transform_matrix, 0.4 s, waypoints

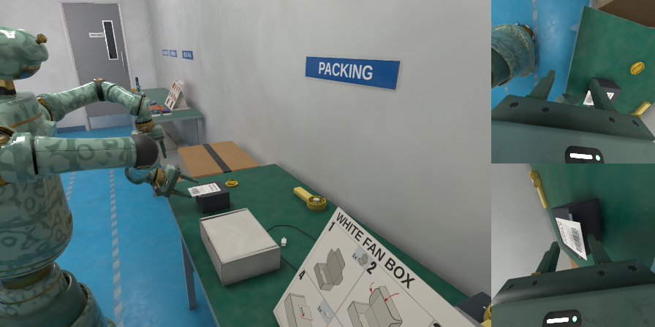R 561 74 91, 87 -1 -50, -50 0 -87, 54. L 454 213 189, 13 0 -99, 99 -1 13, 66. Base. Camera 349 -971 605, 36 86 -37, 92 -40 -2
right matrix: -0.012 -0.500 0.866 0.561 -1.000 0.000 -0.014 0.074 0.007 -0.866 -0.500 0.091; gripper: 0.054
left matrix: 0.013 0.991 0.134 0.454 1.000 -0.013 -0.004 0.213 -0.002 0.134 -0.991 0.189; gripper: 0.066
base: 0.000 0.000 0.000

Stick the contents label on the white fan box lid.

right matrix: -0.009 -0.501 0.865 0.563 -1.000 0.000 -0.011 0.074 0.005 -0.865 -0.501 0.089
left matrix: 0.013 0.991 0.134 0.454 1.000 -0.012 -0.004 0.213 -0.003 0.134 -0.991 0.189
